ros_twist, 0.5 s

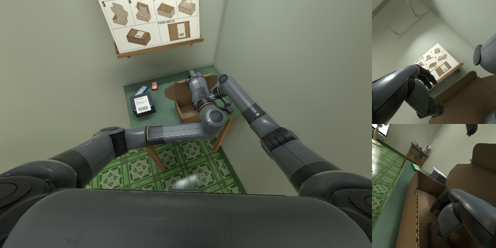R 618 -59 824, 1 24 -97, 7 97 24, 25, tips 17 26 123, 25 68 125, 6 68 124, -13 40 67. L 570 -17 1046, 76 31 -58, -53 -22 -82, 50, tips 17 -14 124, 27 -80 125, 6 -80 125, -13 -40 67. Base. Head 2 58. Camera 118 2 1445, 53 2 -85, 3 -100 0

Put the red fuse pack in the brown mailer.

right_twist: {linear: {x: 0.009, y: -0.010, z: 0.065}, angular: {x: 0.01, y: 0.00, z: -0.02}}
right_gripper: {position: 0.037}
right_thumb: {thumb_x: 0.000, thumb_y: -0.012, thumb_z: -0.001}
right_index: {index_x: 0.003, index_y: 0.010, index_z: 0.000}
right_middle: {middle_x: 0.000, middle_y: 0.010, middle_z: 0.000}
right_ring: {ring_x: 0.000, ring_y: 0.000, ring_z: 0.000}
left_twist: {linear: {x: 0.000, y: -0.002, z: 0.002}, angular: {x: 0.00, y: 0.00, z: 0.00}}
left_gripper: {position: 0.063}
left_thumb: {thumb_x: 0.000, thumb_y: 0.017, thumb_z: 0.000}
left_index: {index_x: 0.001, index_y: -0.016, index_z: 0.000}
left_middle: {middle_x: 0.000, middle_y: -0.015, middle_z: 0.000}
left_ring: {ring_x: 0.000, ring_y: 0.000, ring_z: 0.000}
cmd_vel: {linear: {x: 0.000, y: 0.000}, angular: {z: 0.000}}
head: {pan: 0.00, tilt: 0.00}
